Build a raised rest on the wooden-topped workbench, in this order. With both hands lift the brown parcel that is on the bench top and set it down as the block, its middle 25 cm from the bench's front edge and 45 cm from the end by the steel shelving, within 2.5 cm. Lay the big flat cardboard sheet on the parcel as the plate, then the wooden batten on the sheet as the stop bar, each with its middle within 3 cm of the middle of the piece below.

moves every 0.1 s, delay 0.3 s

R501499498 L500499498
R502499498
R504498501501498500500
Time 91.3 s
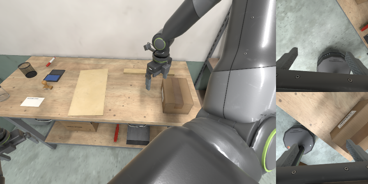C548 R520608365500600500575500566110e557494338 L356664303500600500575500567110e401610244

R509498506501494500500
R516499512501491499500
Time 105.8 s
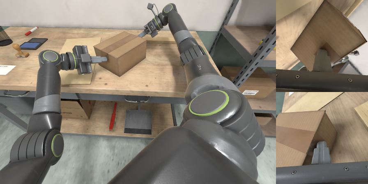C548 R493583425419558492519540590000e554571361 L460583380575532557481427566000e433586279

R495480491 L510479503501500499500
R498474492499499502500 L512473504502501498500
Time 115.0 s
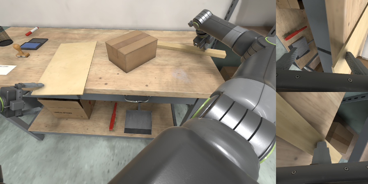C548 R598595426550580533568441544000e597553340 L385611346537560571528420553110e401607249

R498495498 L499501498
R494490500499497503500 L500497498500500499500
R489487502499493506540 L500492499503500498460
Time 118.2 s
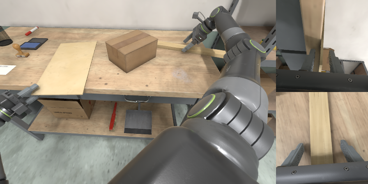C548 R567597434451584526530488595084e589559347 L388600349546500589500400500030e404614241

R500499497501500500460
R500498497500500500490 L501499498
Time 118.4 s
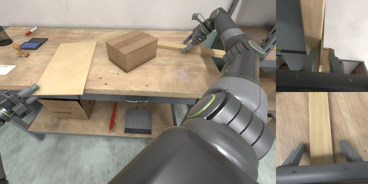C548 R568598434451584526530488595083e588559347 L388600349546500589500400500030e404614241

R500499498500500500490
R500499498500500500490
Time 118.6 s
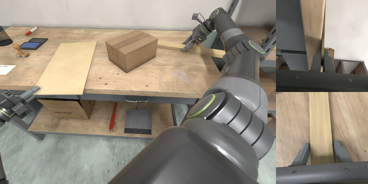C548 R567598434451584526529488595055e589559346 L388600349546500589500400500005e404614241

hold
R500496498 L500497499
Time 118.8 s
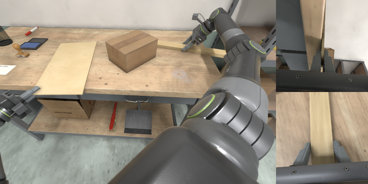C548 R568598434451583526530488595051e589559347 L388600349546500589500400500004e404614241

R500492497 L500493499
R500481497 L500486498
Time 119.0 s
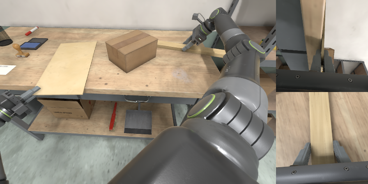C548 R568598434451583526530488595050e588559347 L388600349546500589500400500004e404614241

R500470497 L500479498
R499459497 L500471498
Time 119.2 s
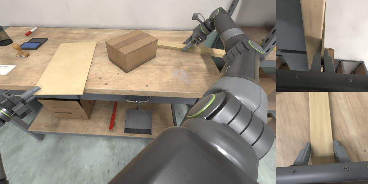C548 R568598434451583526530488595050e588559347 L388600349546500589500400500004e404614241

R499451497 L500463498
R500447497 L500458498
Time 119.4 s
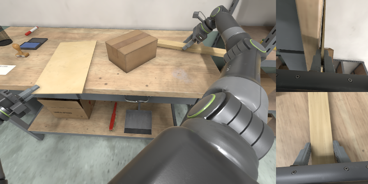C548 R568596434451584526530488595050e589558346 L388599349546500589500400500004e403614241

R500447497 L500457498
R500450497 L500459499
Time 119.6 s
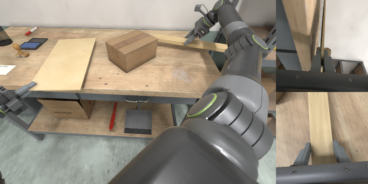C548 R567586434451583526530488595050e588554348 L388592349546500589500400500004e402613242

R499456496 L500464499
R498467496 L500473498
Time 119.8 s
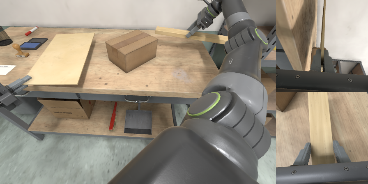C548 R568575434451584526530488595050e585549350 L388583349546500589500400500004e400610243

R499479497 L500482497
R499489497 L500491498
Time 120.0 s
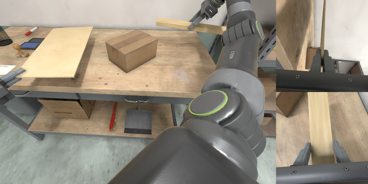C548 R568564434451584526530488595050e580544353 L388574349546500589500400500004e398607245

hold
hold
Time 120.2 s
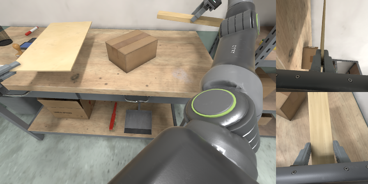C548 R568556434451584526530488595050e576539354 L388568349546500589500400500004e396604246

hold
hold
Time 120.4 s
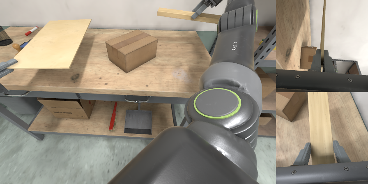C548 R568554434451584526529488595050e575537355 L388566349546500589500400500004e395603246

hold
hold
R499499497 L500499498
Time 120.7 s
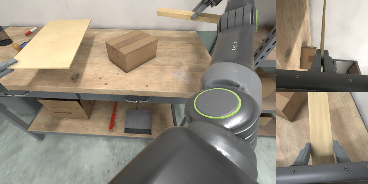C548 R567554434451583526529488595050e575537355 L388566349546500589500400500004e395603246

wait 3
L507499501501501500500
L515499504501503500500
L527499509501506500500
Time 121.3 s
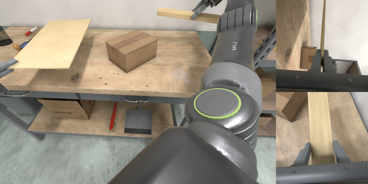C548 R567554434451583526529488595050e575537355 L388566349546500589500400500004e395603246

L537498514500509500500
L546498517500511500500
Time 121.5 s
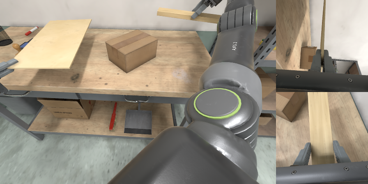C548 R567554434451583526529488595050e575537355 L389566349547500588500400500004e396603247

L550498518501512500500
L551499518501512499500
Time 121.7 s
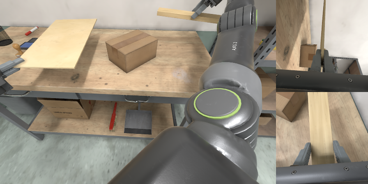C548 R567554434451583526529488595050e575537355 L393566351549500587500400500004e399604250

L551499518500512500500
L550499518500512500500
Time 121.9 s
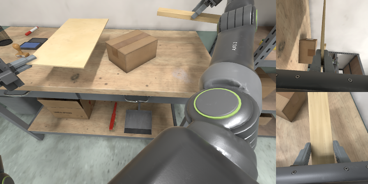C548 R567554434451583526529488595050e575537355 L405566356558500582500400500004e403602255

L550498518500512500500
L549499517501511500500
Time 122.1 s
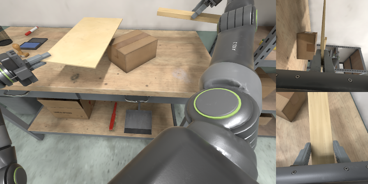C548 R567554434451583526530488595050e574537355 L413566359564500577500400499004e409601260

L546500516501510500500
L537504512500509500500
